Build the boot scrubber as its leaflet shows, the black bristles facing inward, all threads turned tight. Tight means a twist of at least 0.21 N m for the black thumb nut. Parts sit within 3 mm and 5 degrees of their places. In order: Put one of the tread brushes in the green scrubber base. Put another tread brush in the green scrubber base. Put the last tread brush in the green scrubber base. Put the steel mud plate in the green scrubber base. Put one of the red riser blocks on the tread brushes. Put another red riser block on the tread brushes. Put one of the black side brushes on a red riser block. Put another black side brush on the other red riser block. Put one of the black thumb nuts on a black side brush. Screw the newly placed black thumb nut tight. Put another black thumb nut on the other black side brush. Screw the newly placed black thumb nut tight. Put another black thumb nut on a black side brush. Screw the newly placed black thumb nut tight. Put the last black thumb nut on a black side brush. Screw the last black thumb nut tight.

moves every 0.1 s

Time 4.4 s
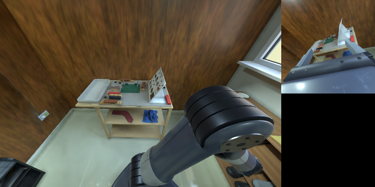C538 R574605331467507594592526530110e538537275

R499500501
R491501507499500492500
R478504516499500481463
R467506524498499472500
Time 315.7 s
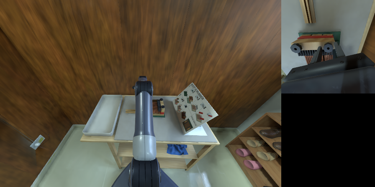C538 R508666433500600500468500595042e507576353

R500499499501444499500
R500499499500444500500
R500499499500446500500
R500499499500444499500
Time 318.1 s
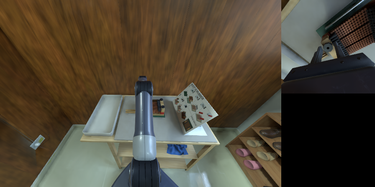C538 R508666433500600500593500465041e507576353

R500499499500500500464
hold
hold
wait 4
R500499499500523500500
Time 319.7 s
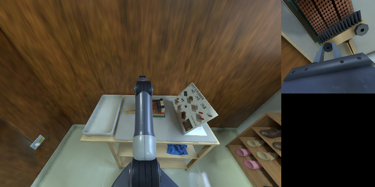C538 R508666433501600499472500404029e506576353

R500500498501555501500
R500500498501555501500
R500500498501554501500
R500500498501555501500
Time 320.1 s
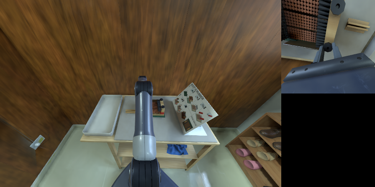C538 R508666433500600500410500456029e506576353

R500500498500556501500
R500500498500556501500
R500500498500555501500
R500500498501555501500
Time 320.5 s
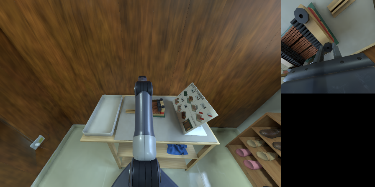C538 R508666433501600500407501537029e506576353

R500500498501556502500
R499500498501555502500
R499500498501555502500
R499500498501556502500
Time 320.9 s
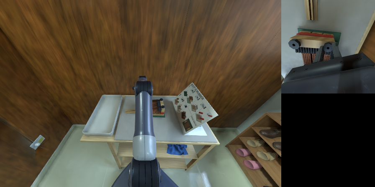C538 R508666433501600500465501594029e506576353

R499500498501556502500
R499500499501555501500
R499500499501555501500
R499500499501556501500
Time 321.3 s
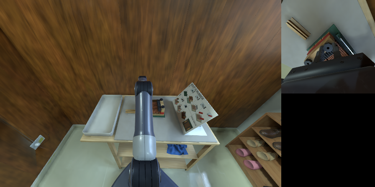C538 R508666433501600499547500589029e506576353

R499500499501554501500
R499500499501541501500
R499500499501525501513
R500500499501492501500
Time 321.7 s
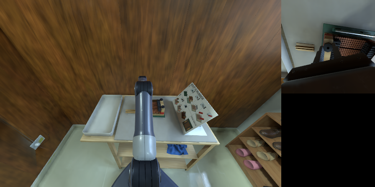C538 R508666433501600499593500536029e506576353

R500500499501461500500
R500498500501447500500
R499498500500445500500
R500499499500445500500
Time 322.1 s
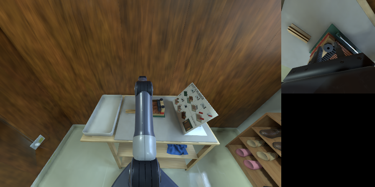C538 R508666433500600500550500587042e506576353

R500499499500444499500
R501499499501444499500
R500499499500444500500
R500499499500444500500
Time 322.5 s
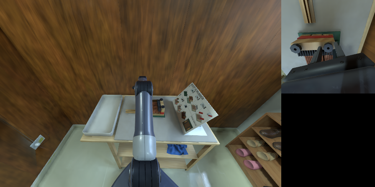C538 R508666433500600500468500595042e507576353

R500499499500445500500
R500499499500444499500
R500499499500444499500
R500499499500444499500
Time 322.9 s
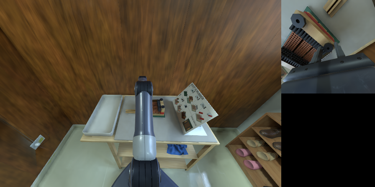C538 R508666433500600500408500539042e506576353

R500499499500445500500
R500499499500444500500
R500500499500445499500
R500499499501445499500
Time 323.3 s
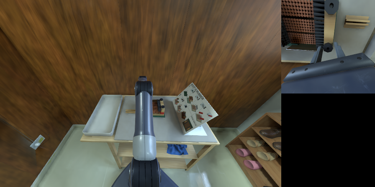C538 R508666433500600500405500468042e506576353

R500499499500444500500
R501499499500445500500
R500500499500445499500
R500499499501444499500
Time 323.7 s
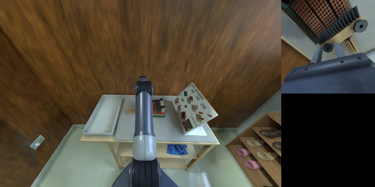C538 R508666433500600500460500408042e507576353

R500499499500445500500
R500499499500445499500
R500499499501445499500
R500499499501444500500
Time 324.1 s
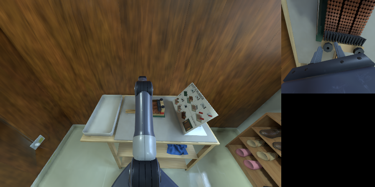C538 R508666433500600500550500413042e506576353

R500499499500446500500
R500499499500458499500
R500499499500472499500
R500499499500486500500
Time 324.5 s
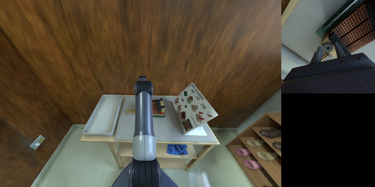C538 R508666433500600500592500460042e506576353

R500500499500495500500
hold
R500499499500500500460
R500499499500500500460
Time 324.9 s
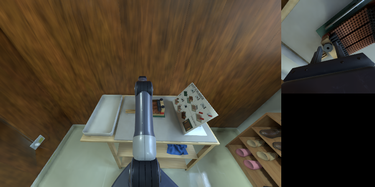C538 R508666433500600500594500465042e506576353

R500499499500500500460
R500499499500500500467
hold
hold
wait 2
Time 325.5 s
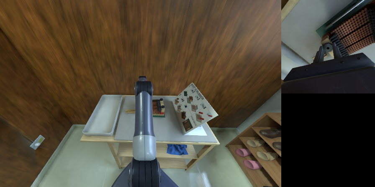C538 R508666433500600500594500465029e506576353

R500499499501523500500
R500499499501547501500
R500499499500554501500
R500499499500555501500
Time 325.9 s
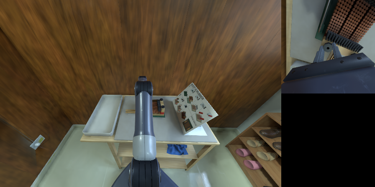C538 R508666433500600500553499415029e506576353

R500499499501555501500
R500499499501554501500
R500499499501555501500
R500499499501555501500
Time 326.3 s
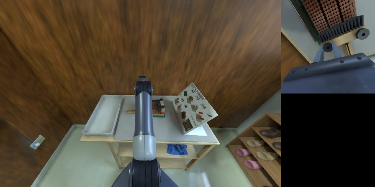C538 R508666433501600499473499404029e506577353

R500499499501555501500
R500499498501554501500
R500499498501554501500
R500499498501555501500
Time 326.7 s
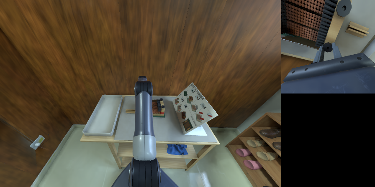C538 R508666433500600499411500455029e506577353

R500499498501556501500
R500499498501554501500
R500499498501554501500
R500499498501555501500
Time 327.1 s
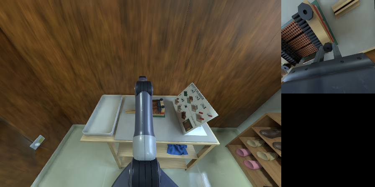C538 R508666433501600500403501524029e506576353

R500499498500556501500
R500499498501554502500
R499499498501555502500
R499499498501553501500
